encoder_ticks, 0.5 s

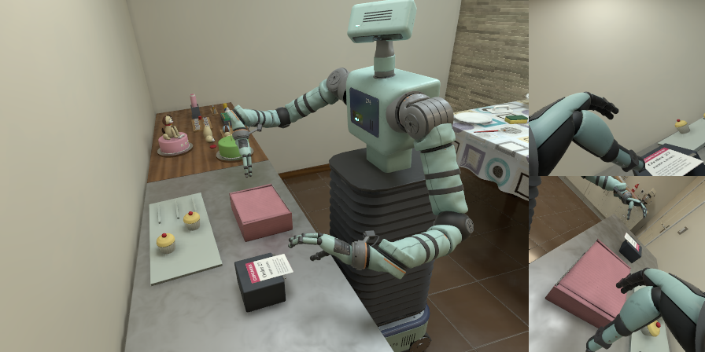R joints 46 42 -28 96 110 -97 -7, 485 -139 150, 0 0 -100, 17 98 0, 81, tips 13 -8 104, 17 86 105, 4 86 105. L joints -2 27 27 102 122 -53 -37, 462 386 167, 66 -55 -51, -61 0 -79, 72, tips 13 3 105, 18 -82 105, 3 -82 105. Torso joints 289. Base. Camera 672 977 713, -19 -86 -47, -96 26 -9
2576,2523,1732,3143,3305,941,1969,81,13,-8,104,17,86,105,4,86,105,2025,2359,2350,3204,3435,1441,1624,72,13,3,105,18,-82,105,3,-82,105,289,0,0,2048

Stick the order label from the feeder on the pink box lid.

2582,2518,1727,3141,3301,941,1975,80,13,-8,104,18,86,105,4,86,105,2028,2360,2354,3192,3446,1433,1618,72,13,3,105,18,-82,105,3,-82,105,289,1,-54,2065
